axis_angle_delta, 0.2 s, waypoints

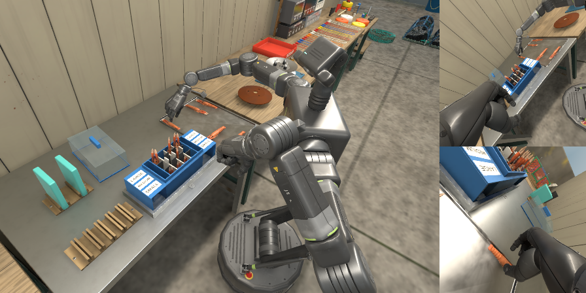R 580 -299 917, 23 -10 -97, 41 91 0, 19, tips 15 23 125, 15 70 126, 6 44 74, -10 40 66, -21 39 59. L 261 302 1236, 0 0 -100, -65 76 0, 9, tips 15 -30 124, 16 -65 126, 6 -43 74, -10 -40 66, -21 -40 59. Base. Camera 300 783 1753, 2 -73 -68, -99 -9 7

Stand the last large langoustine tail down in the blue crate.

right position: -2.4 1.0 0.2; rotation: 0.07 0.19 0.98 9.7; gripper: 1.9; thumb: 0.0 0.0 0.0; index: 0.0 0.0 0.0; middle: 0.0 0.0 -0.1; ring: 0.0 0.0 0.0; little: 0.0 0.0 0.0
left position: 0.0 0.0 0.0; rotation: 0.49 -0.87 0.08 0.1; gripper: 0.9; thumb: 0.0 0.0 0.0; index: 0.1 0.0 0.0; middle: 0.0 0.0 0.0; ring: 0.0 -0.1 0.0; little: 0.0 0.0 -0.1
base: 0.0 0.0 0.0
